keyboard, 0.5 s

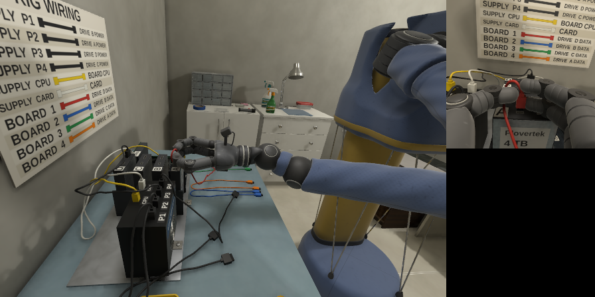R -119 248 496, -100 2 -5, -5 -4 100, 4, tips 0 -15 159, 15 8 160, -15 16 161. Base. Camera 1231, 3 41 91, 100 -7 0

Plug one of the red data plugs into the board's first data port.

> w1 x4
